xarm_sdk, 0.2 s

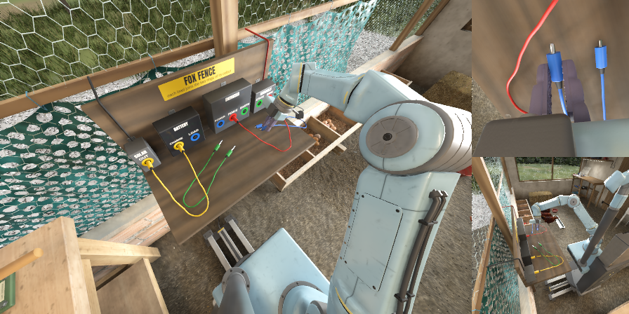R 331 503 63, -41 11 -91, 26 97 0, 12. Camera -18 240 507, 33 43 -84, 80 -60 0
arm.set_servo_cartesian([330.9, 503.1, 63.2, 180.0, -25.1, 165.1])
arm.set_gripper_position(145)

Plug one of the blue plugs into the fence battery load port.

arm.set_servo_cartesian([318.4, 504.5, 114.2, 180.0, -25.1, 160.1])
arm.set_gripper_position(0)
